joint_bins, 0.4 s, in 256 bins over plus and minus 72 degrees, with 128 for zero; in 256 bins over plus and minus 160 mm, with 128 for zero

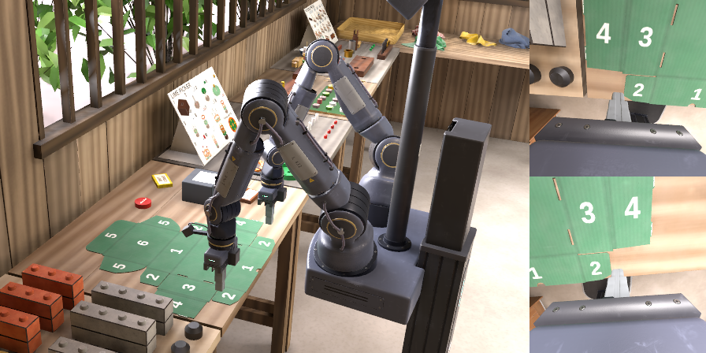R joints -22 47 -8 118 -34 25 42, 379 -98 58, 0 0 -100, 10 -99 0, 0. L joints 12 29 -8 127 -42 23 25, 336 298 68, 0 0 -100, 11 -99 0, 0. Torso joints 524. Base. Camera -310 1539 1030, 36 -83 -42, -90 -42 6

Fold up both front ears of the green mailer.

127 133 126 127 127 123 130 0 125 137 122 127 123 119 133 1 128 128 128 128
